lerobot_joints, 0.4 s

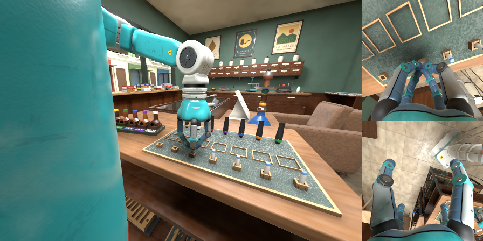R joints 89 83 -52 121 118 -105 -26, 341 -299 1128, 0 0 -100, 0 100 0, 126, tips 0 -73 123, 72 0 123, 0 72 123, -72 0 123. L joints 78 88 -87 137 -93 71 29, 313 321 905, 0 -1 -100, 80 -60 0, 4, tips 0 10 123, 9 0 123, 0 -8 123, -9 0 123. Torso joints 426. Base. Head 58 16. Camera 126 80 1065, 50 82 -28, 85 -53 0
{"right_j1.pos": 88.7, "right_j2.pos": 83.1, "right_j3.pos": -51.7, "right_j4.pos": 121.3, "right_j5.pos": 118.2, "right_j6.pos": -105.1, "right_j7.pos": -25.8, "right_grip.pos": 100, "right_thumb_x.pos": 0.0, "right_thumb_y.pos": -72.6, "right_thumb_z.pos": 123.2, "right_index_x.pos": 72.4, "right_index_y.pos": 0.0, "right_index_z.pos": 123.3, "right_middle_x.pos": 0.0, "right_middle_y.pos": 72.4, "right_middle_z.pos": 123.3, "right_ring_x.pos": -72.4, "right_ring_y.pos": 0.0, "right_ring_z.pos": 123.3, "left_j1.pos": 78.2, "left_j2.pos": 88.1, "left_j3.pos": -87.0, "left_j4.pos": 137.4, "left_j5.pos": -92.8, "left_j6.pos": 70.7, "left_j7.pos": 29.1, "left_grip.pos": 4, "left_thumb_x.pos": 0.0, "left_thumb_y.pos": 9.6, "left_thumb_z.pos": 122.5, "left_index_x.pos": 9.2, "left_index_y.pos": 0.0, "left_index_z.pos": 122.6, "left_middle_x.pos": 0.0, "left_middle_y.pos": -8.3, "left_middle_z.pos": 122.8, "left_ring_x.pos": -8.5, "left_ring_y.pos": 0.0, "left_ring_z.pos": 122.6, "t1.pos": 426.0, "forward.pos": 0.0, "left.pos": 0.0, "turn_left.pos": 0.0, "pan.pos": 58.3, "tilt.pos": 16.5}

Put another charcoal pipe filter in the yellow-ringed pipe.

{"right_j1.pos": 88.7, "right_j2.pos": 83.1, "right_j3.pos": -51.7, "right_j4.pos": 121.3, "right_j5.pos": 118.2, "right_j6.pos": -105.1, "right_j7.pos": -25.8, "right_grip.pos": 100, "right_thumb_x.pos": 0.0, "right_thumb_y.pos": -72.5, "right_thumb_z.pos": 123.2, "right_index_x.pos": 72.3, "right_index_y.pos": 0.0, "right_index_z.pos": 123.3, "right_middle_x.pos": 0.0, "right_middle_y.pos": 72.3, "right_middle_z.pos": 123.3, "right_ring_x.pos": -72.3, "right_ring_y.pos": 0.0, "right_ring_z.pos": 123.3, "left_j1.pos": 81.9, "left_j2.pos": 98.8, "left_j3.pos": -82.8, "left_j4.pos": 138.9, "left_j5.pos": -83.3, "left_j6.pos": 74.9, "left_j7.pos": 20.9, "left_grip.pos": 0, "left_thumb_x.pos": 0.0, "left_thumb_y.pos": 5.6, "left_thumb_z.pos": 120.2, "left_index_x.pos": 2.2, "left_index_y.pos": 0.0, "left_index_z.pos": 119.1, "left_middle_x.pos": 0.0, "left_middle_y.pos": -1.1, "left_middle_z.pos": 118.6, "left_ring_x.pos": -1.3, "left_ring_y.pos": 0.0, "left_ring_z.pos": 118.4, "t1.pos": 426.0, "forward.pos": 0.0, "left.pos": 0.1, "turn_left.pos": 0.0, "pan.pos": 58.3, "tilt.pos": 16.5}
